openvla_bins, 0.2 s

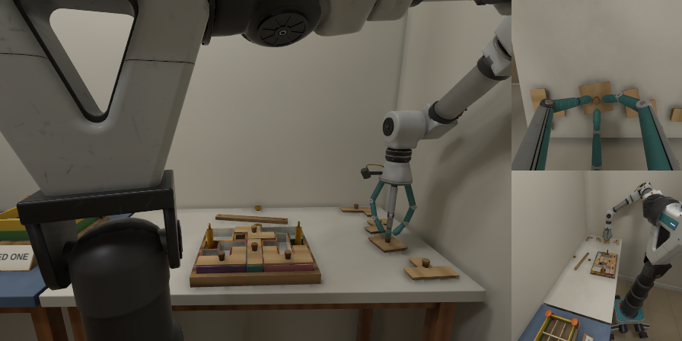R 373 170 705, 1 97 24, 49 -22 84, 24, tips 0 -18 200, 17 9 200, -16 9 200. Base. Camera 382, -1 -97 -24

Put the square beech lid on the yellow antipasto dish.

128 137 130 128 128 128 22 128 131 128 126 127 128 130 127 128 128 128 128
